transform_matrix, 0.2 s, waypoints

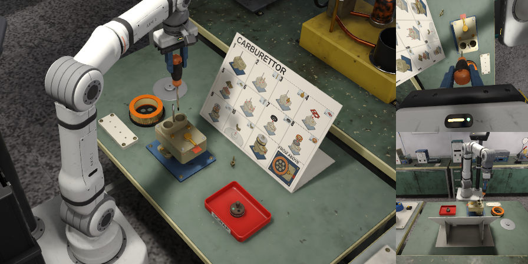R 448 154 308, -1 0 -100, -100 7 1, 32. Base. Camera -184 -829 1292, 40 55 -73, 81 -58 0
matrix: -0.067 -0.998 -0.009 0.448 -0.998 0.067 -0.002 0.154 0.003 0.009 -1.000 0.308; gripper: 0.032
base: 0.000 0.000 0.000

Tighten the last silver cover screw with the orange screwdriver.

matrix: 0.456 -0.890 -0.010 0.439 -0.890 -0.456 -0.005 0.142 0.000 0.011 -1.000 0.318; gripper: 0.000
